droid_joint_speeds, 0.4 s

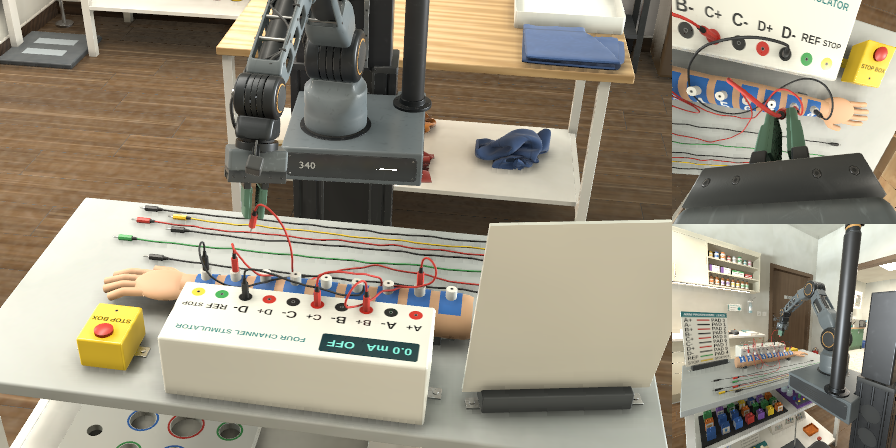R joints 8 29 89 0 42 -27, 613 -81 233, 33 -5 -94, 30 -94 15, 10. Torso joints 518. Base. Camera 1871 183 1035, -83 -8 -54, -10 99 0

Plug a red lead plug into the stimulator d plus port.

[-0.10, 0.39, -0.30, 0.41, -0.42, 0.26, 1.00, 0.000, 0.000, 0.000, 0.000]
